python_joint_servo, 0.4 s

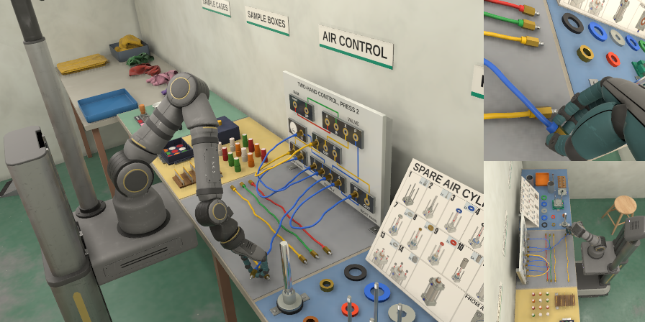R joints -1 42 -57 141 -61 -41 76, 271 -244 37, -2 19 -98, 68 -72 -15, 8, tips 13 30 103, 17 50 105, 3 51 104. Torso joints 580. Base. Camera -83 -1125 881, 33 81 -48, 89 -44 -12
arm.servo_j([-0.025, 0.738, -0.997, 2.466, -1.067, -0.714, 1.333])
arm.gripper.move(0.008)
arm.move_thumb(0.013, 0.030, 0.103)
arm.move_index(0.017, 0.050, 0.105)
arm.move_middle(0.003, 0.051, 0.104)
torso.move(0.580)
base.move(0.000, 0.000, 0.000)

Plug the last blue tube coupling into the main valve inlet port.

arm.servo_j([-0.240, 0.515, -1.167, 2.393, -1.471, -0.658, 1.366])
arm.gripper.move(0.000)
arm.move_thumb(0.015, 0.045, 0.097)
arm.move_index(0.017, 0.040, 0.101)
arm.move_middle(0.004, 0.047, 0.103)
base.move(0.000, 0.000, 0.001)
